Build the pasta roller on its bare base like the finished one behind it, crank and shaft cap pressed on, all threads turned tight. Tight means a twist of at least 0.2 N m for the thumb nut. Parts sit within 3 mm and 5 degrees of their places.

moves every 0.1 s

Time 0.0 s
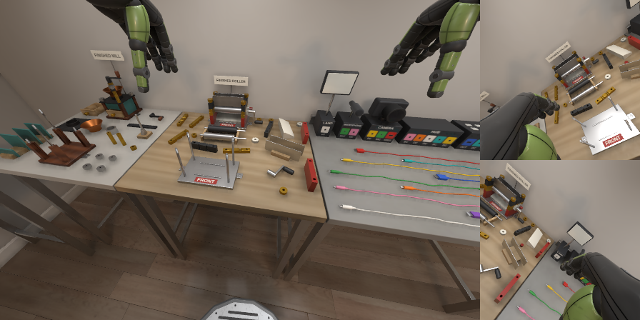C542 R572524325500600499508501600096t515488623i521606624m504606625r487607622l472604602e616516255 L460523331501600501493501400096t515512623i521394624m504394625r487393622l472396602e396511280

R499499499 L499499499
hold
R500500498e502499499 L500500498e498498500
Re504497499 L500500498e497496500
Re504494498 Le496494501
Re505493498 Le495493501
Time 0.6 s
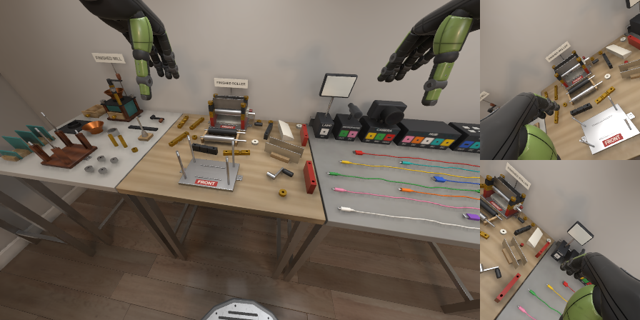C542 R572527325500600499508501600096t515488623i521606624m504606625r487607622l472604602e617518255 L460526331501600500493500400096t515512623i521394624m504394625r487393622l472396602e395513280

Re506492498 L499500499e494491500
Re506491498 Le493490500
Re506490498 Le494489501
R499500499e506489497 Le494488501
Re506489497 Le494488500
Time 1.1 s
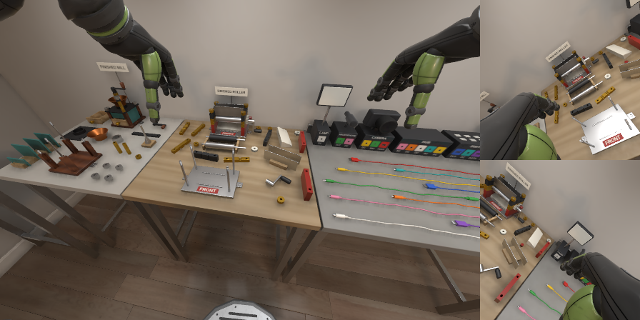C542 R571538325500600499508501600096t515488623i521606624m504606625r487607622l472604602e620523254 L460537331501600501493501400096t515512623i521394624m504394625r487393622l472396602e391517281

R500499499e505490498 Le495489501
R500499499e504490498 L499499498e495490501
Re503491498 Le496491501
Re503493499 Le497492501
R499498499 L500498499
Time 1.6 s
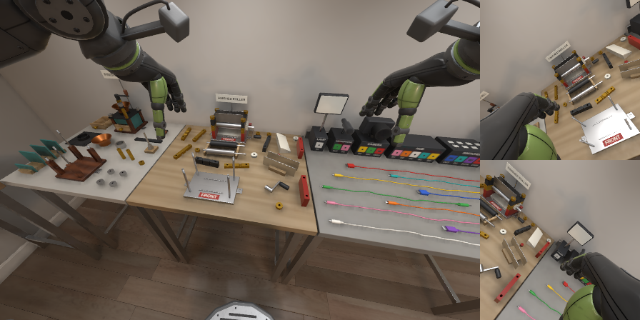C542 R572547325500600499508501600096t515488623i521606624m504606625r487607622l472604602e622527252 L460546331501600501493501400096t515512623i521394624m504394625r487393622l472396602e389521281

Re501496500 Le499496500
hold
hold
hold
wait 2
R498498498500500501500
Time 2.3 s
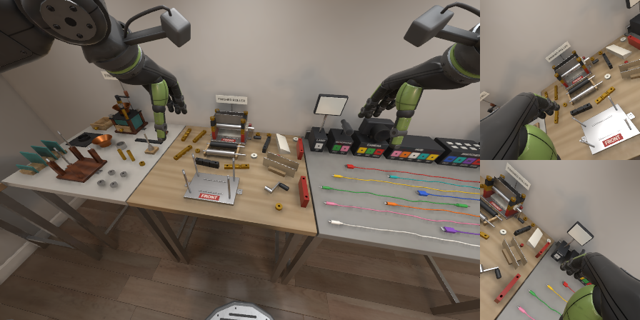C542 R571548325500600499508501600096t515488623i521606624m504606625r487607622l472604602e623527252 L460546331501600501493501400096t515512623i521394624m504394625r487393622l472396602e389521281

R495499498500500503500
R490499497499501507500
R484498496498501511500
R478497496498501514500e500499500
R474497494497502517500e500499499
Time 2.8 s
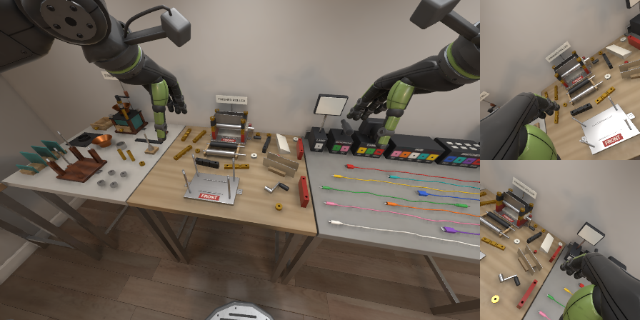C542 R563547324481598496509505599096t515488623i521606624m504606625r487607622l472604602e623527252 L460546331501600501493501400096t515512623i521394624m504394625r487393622l472396602e389521281

R469494492495503521500e500499499
R465491491493504525500
R463486489491505529500e500500500
R461482487488506532500e500500499
R461476486485507534500
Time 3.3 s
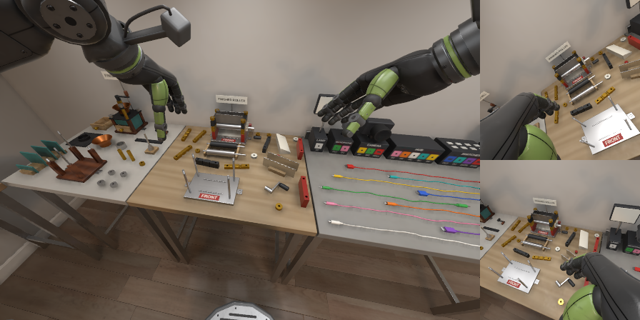C542 R541539318434573485510528595096t515488623i521606624m504606625r487607622l472604602e623527252 L460546331501600501493501400096t515512623i521394624m504394625r487393622l472396602e389520281

R461470486482509536500e500500500
R463463486478510538500e500498499
R467457487474510540500
R473453490470510541500e500501501
R480450494466509541500
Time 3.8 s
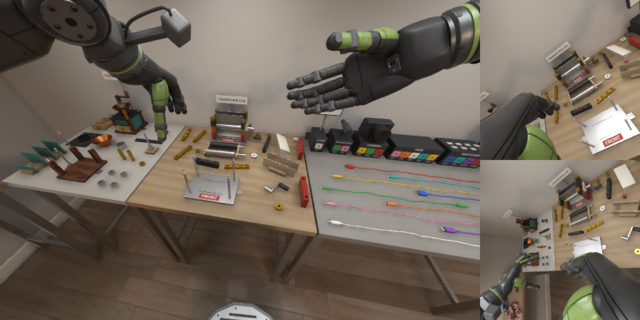C542 R522515312401500484489571569096t515488623i521606624m504606625r487607622l472604602e623527252 L460546331501600501493501400096t515512623i521394624m504394625r487393622l472396602e389521281

R487447498462509542500e500500500
R495448504458508542500e500500499
R502451509455507542500e500501500
R509456514453505541500e500501500
R515463519451504541500
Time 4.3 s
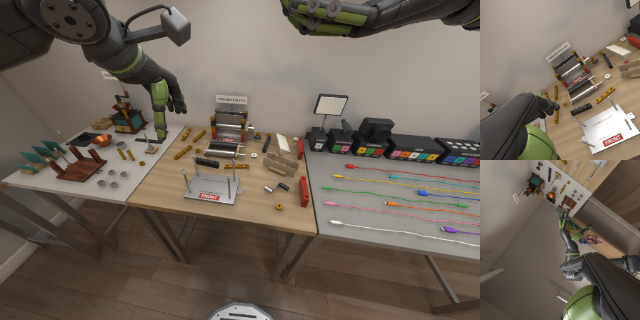C542 R523486319432434531432573507096t515488623i521606624m504606625r487607622l472604602e623526252 L460546331501600501493501400096t515512623i521394624m504394625r487393622l472396602e389520281

R519472524450502540500
R521481526449501540500
R521490527449500540500
R521499526450499539500
R519508524450498538500
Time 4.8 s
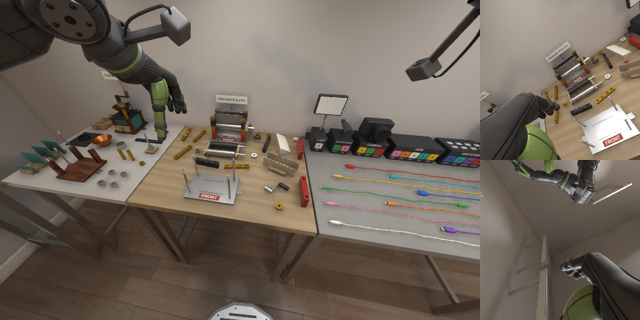C542 R537481337477462590405491472096t515488623i521606624m504606625r487607622l472604602e623527253 L460546331501600501493501400096t515512623i521394624m504394625r487393622l472396602e389520281

R517514521451498537500
R513519516454498536500e501502501
R510523513456499534500e501505504
R507526509458499532500e500502502
R504526505460499530500
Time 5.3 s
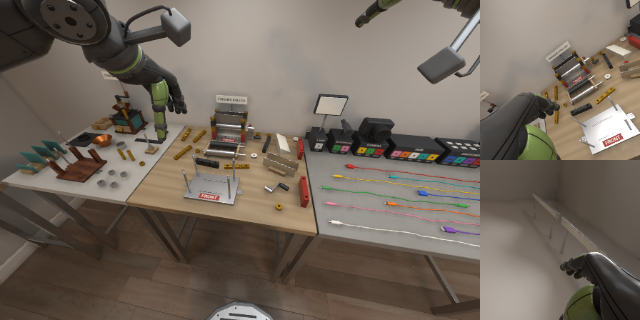C542 R543497345477532592436424510096t515488623i521606624m504606625r487607622l472604602e623527253 L460546331501600501493501400096t515512623i521394624m504394625r487393622l472396602e389521281

R501525501463500527500 L499499498
R500524497465501525500
R498523495468502522500
R497520494472502519500
R497517493476501516500
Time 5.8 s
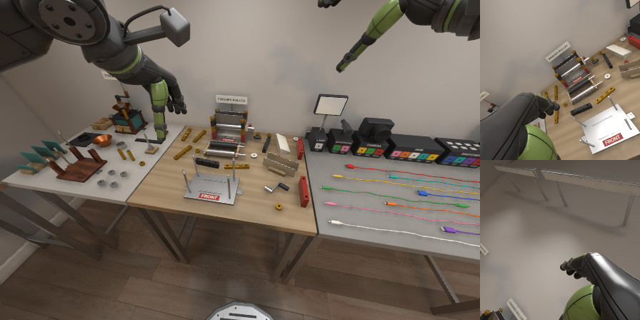C542 R541511343456566561471425560096t515488623i521606624m504606625r487607622l472604602e623528253 L460546331501600501493501400096t515512623i521394624m504394625r487393622l472396602e389521281

R497514493479501513500
R497511493483502511500e499497499
R497509493486502508500e499497499
R498505494491501505500e500499499
R499502497495500503500
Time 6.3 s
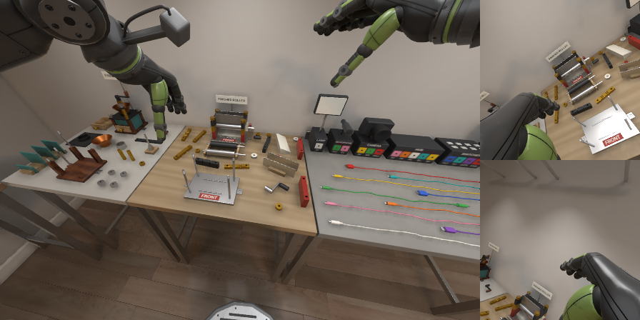C542 R540517339446572544484440579096t515488623i521606624m504606625r487607622l472604602e623527253 L460546331501600501493501400096t515512623i521394624m504394625r487393622l472396602e389521281

L500499499
R500500499499500500500
hold
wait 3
R499498498
R499498497
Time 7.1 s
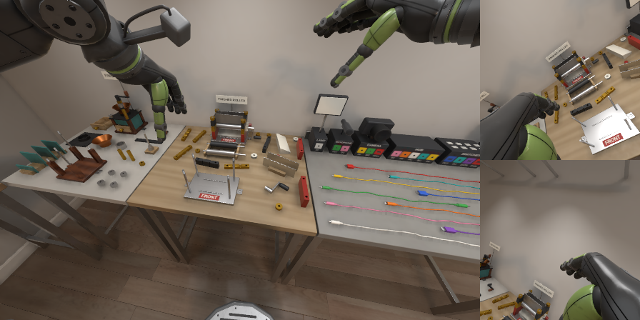C542 R540517339446572543485442580096t515488623i521606624m504606625r487607622l472604602e623527253 L460546331501600501493501400096t515512623i521394624m504394625r487393622l472396602e389521281

hold
hold
hold
R502509500501497497500t500509501i500491501m500491500r500491500l500493504 L491508501
R504520501501493494500t500512501i500488501m500488500r500488500l500491505 L482518504
R505531503500490492500t500513501i500486501m500488500r500488500l501491504 L473528507
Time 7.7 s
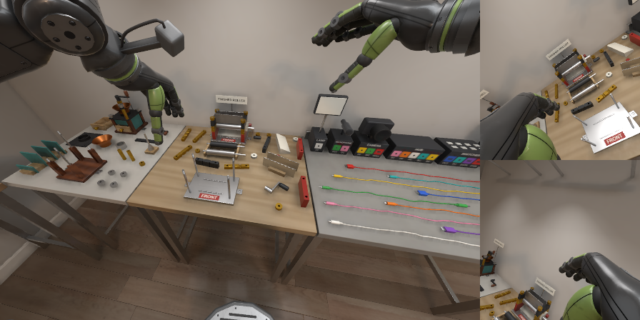C542 R541522339447574540478442578087t515495624i521597626m504599625r488599622l472599605e624530253 L456550332501600501493501400096t515512623i521394624m504394625r487393622l472396602e386524280

R506539504500488490500t500512500i500489500m500488500r500488500l501490504 L467535509
R508543504501486488500t500512500i500489500m500488500r500488500l500492503 L463538509
R509544503501486488500t500512500i500490500m500488500r500488500l500483502e503515503 L463538509
R509544503501486488500t500512500i500489500m500488500r500488500l500487500 L465537508
R509544503501486487500t500511500i500488500m500488500r500488500l500491499 L468534507
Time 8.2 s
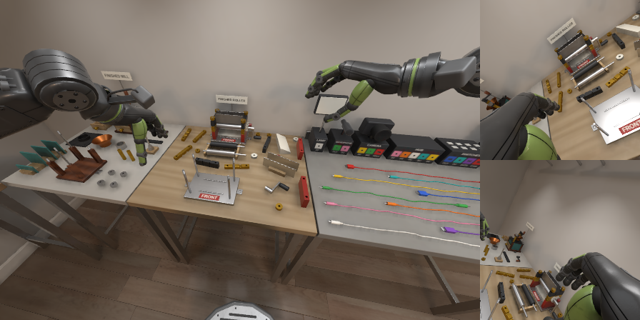C542 R545546341455585529448449568052t515513624i521580626m504581625r488581622l473578610e626539255 L438571337501600500493501400096t515512623i521394624m504394625r487393622l472396602e374540270

R509545503501486487500t500509500i500495500m500493500r500495500 L475526506
R508545503501485488500t500502500i500495500m500495500r500495500l500496500 L483518504
R509545504501485488500t500502500i500497500m500497500r500497500 L491509502
R509544504502486487500t500504499i500495499e496510512
R509544503502486487500t501518496i500490498m500495499e495506512
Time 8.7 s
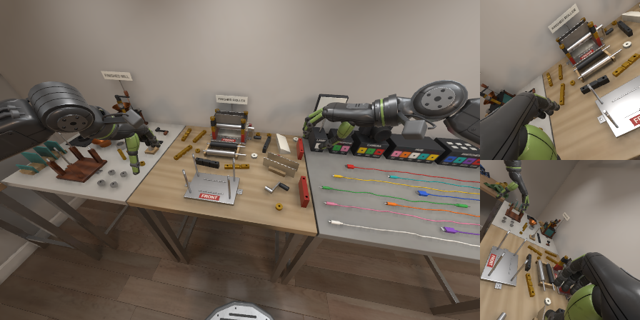C542 R551571343469593520421464549034t515522624i521571625m504571625r488572622l472573609e625547260 L429580340500600501493501400096t515512623i521394624m504394625r487393622l472396602e371546264

R509545503501486488500t500505499i500497499m500498499
R508545503501486488500t500497501i500503501m500501500
R508544503501486487500
R508545503501486487500
R508544503501487488500i500501500e490508517
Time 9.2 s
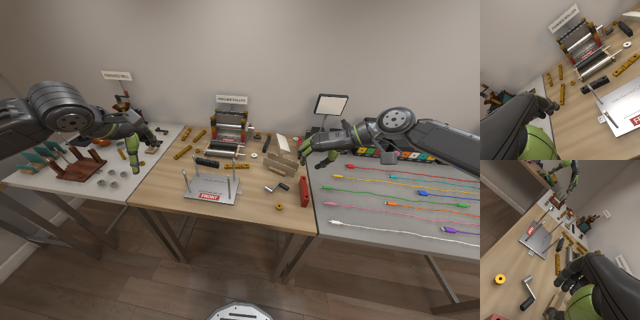C542 R556597345487598515405484525032t515524624i521571626m504571625r488571622l472573609e621553268 L429580340500600501493501400096t515512623i521394624m504394625r487393622l472396602e371545264

R508543503501487488500e490507516
R507539502501487489500e490508515
R505531501501490492500
R504520500501494494500
R502509499
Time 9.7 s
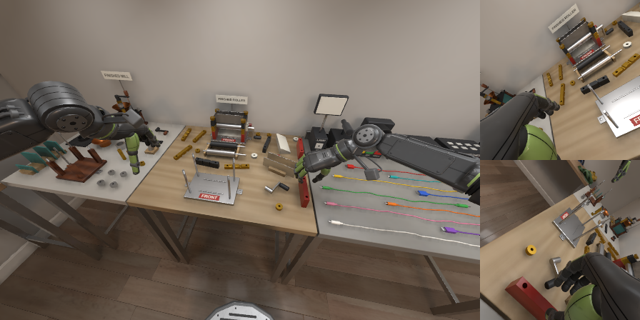C542 R560616346501599515400500505033t515523624i521571626m504571625r488571622l472573609e617557275 L429580340500600501493501400096t515512623i521394624m504394625r487393622l472396602e371545264

R501501499500499499500
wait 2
R500499499
hold
R500499499 L501498498
hold
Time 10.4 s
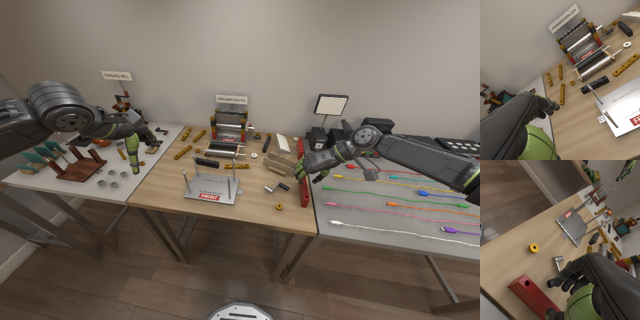C542 R560617346502599515400501504033t515523624i521571626m504571625r488571622l472573609e616557275 L429580340500600501493501400096t515512623i521394624m504394625r487393622l472396602e371545264

hold
hold
R500507499
R501515498
R501517498
R501515499t500505500i500494500m500495500r500495500l500495500
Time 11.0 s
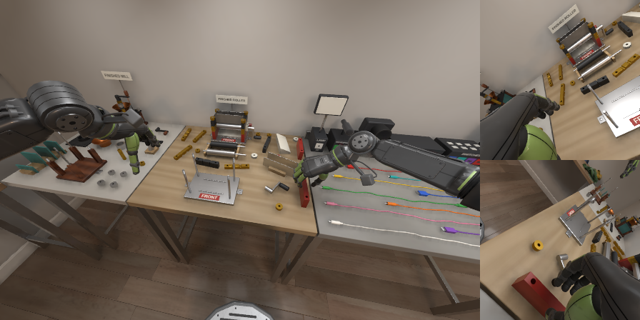C542 R560622346502599515400501504033t515523624i521571626m504571625r488571622l472573609e616559275 L429580340500600501493501400096t515512623i521394624m504394625r487393622l472396602e371545264

R500513499
R500510499t500505500i500494500m500495500r500495500l500495500
R500505499t500505500i500494500m500495500r500495500l500495500
Rt500504500i500494500m500495500r500495500l500495500
Rt500504500i500494500m500495500r500495500l500495500
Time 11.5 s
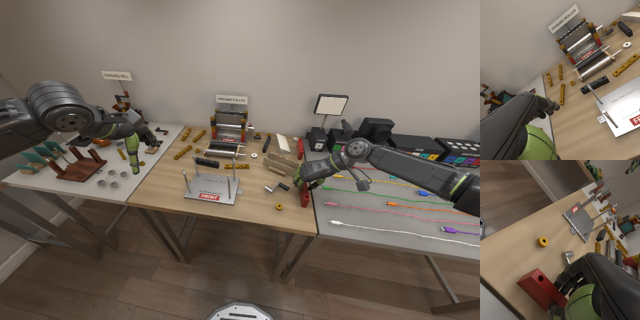C542 R560627346502599515400501504018t515530625i521563626m504563625r488564622l472565609e616562276 L429580340500600501493501400096t515512623i521394624m504394625r487393622l472396602e371545264

Ri500500499m500495500r500495500l500495500
Rt499500500m500495500r500495500l500495500
Rm500495500r500494500l500495500
Rt500509498i500493499m500499499l500496500
Rt501518494i499489498m500498498
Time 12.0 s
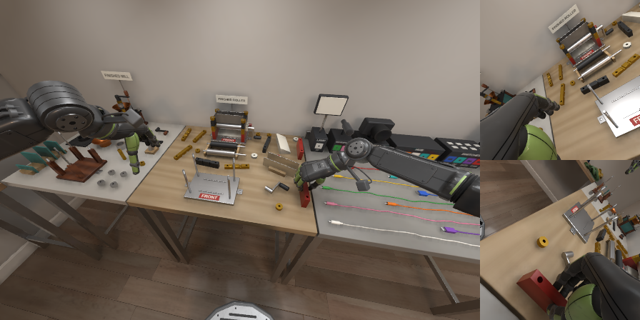C542 R560627346502599515400501504015t515530625i521562625m504559626r487556622l472558609e616562276 L429580340500600501493501400096t515512623i521394624m504394625r487393622l472396602e371545264

Rt502525491i499487496m500496497r500497499
Rt502523492r500495498
Ri500486495m500494497l500499500
Rm501495498r501495498
R500494499
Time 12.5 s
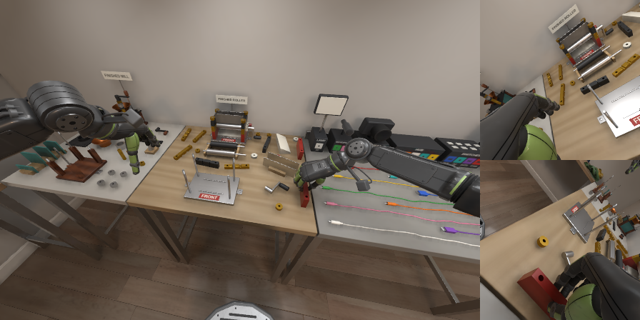C542 R560627346502599515400501504013t516532624i521561626m504559625r487556622l472556609e616562276 L429580340500600501493501400096t515512623i521394624m504394625r487393622l472396602e371545264

R500484499
R493475500e499486503
R481470501 Le500498500
R468470501
R458471501501500499500
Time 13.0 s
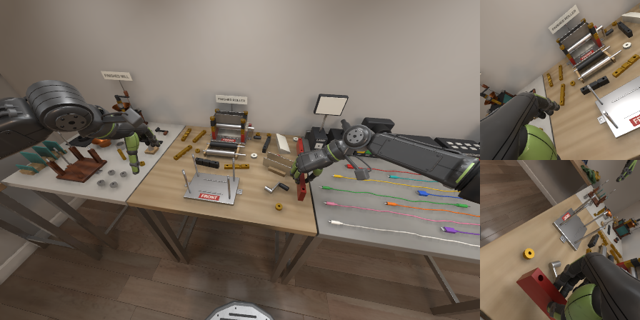C542 R552615347502599515400501504013t516532625i522561626m505559625r487555622l472556609e614555278 L429579340500600501493501400096t515512623i521394624m504394625r487393622l472396602e371545264

R454474501 L499500499500501500500
R454472502501500500500 L500499499
R454473501501500500500
R455473500501500499500t500522492r500498499e474482520
R455473501e472481519
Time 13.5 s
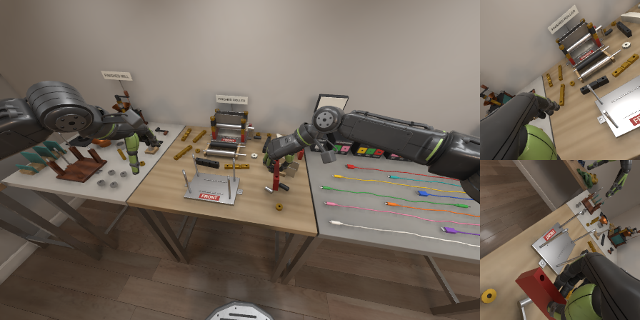C542 R527602348504599516400503504013t516532625i522561626m505559625r488553621l472556609e602547289 L429580339500600501492501400096t515512623i521394624m504394625r487393622l472396602e371545264

R455473501501500500500e469482519
R455473501501500500500e468483517
R455474501501501500500i498486495r501500500e465483516
R455478501501501499500e462485515
R455485501501500499500e461490514
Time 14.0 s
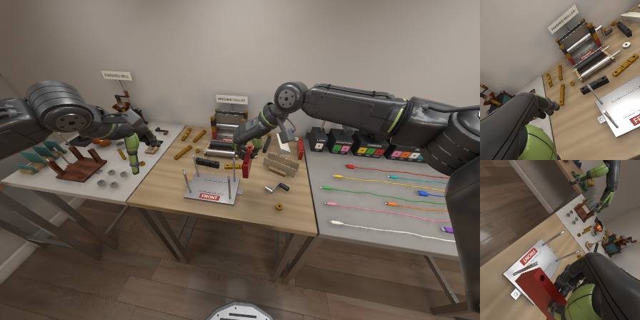C542 R502589349506598517400505505013t516533624i521561626m505560625r488554621l472556609e584537298 L429580339500600501492501400096t515512623i521394624m504394625r487393622l472396602e371545264

R463495500e468497511
R478505500501500500500e480502507
R492508500e490504504
R499503499e497502501
hold
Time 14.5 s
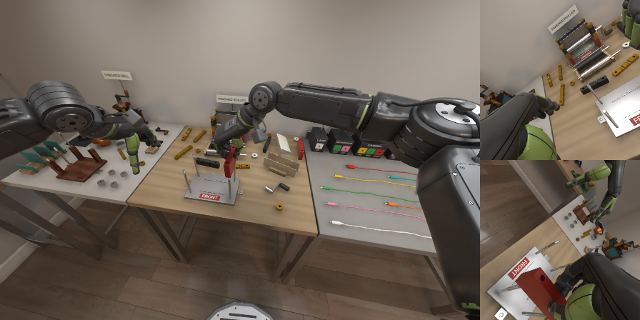C542 R490590350506598518400505505013t516533624i520561626m505560625r488554621l472556609e575537301 L430580339500600501492501400096t515512623i521394624m504394625r487393622l472396602e371545264

hold
Ri500485495m500494497r499500500
hold
hold
R502498499
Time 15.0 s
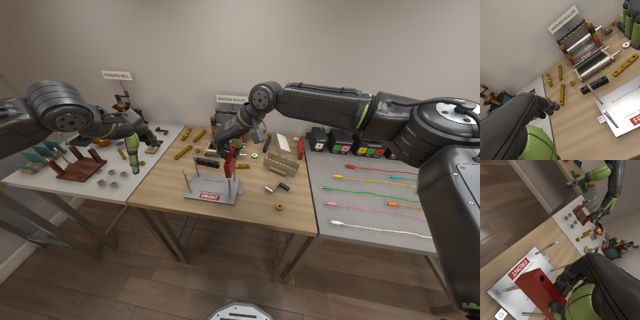C542 R490590350506598518400505505013t515533624i521561626m504560625r487554621l472556609e575537301 L430580339500600501492501400096t515512623i521394624m504394625r487393622l472396602e371545264

hold
hold
hold
R501498498504500502500
R500498498508500503500
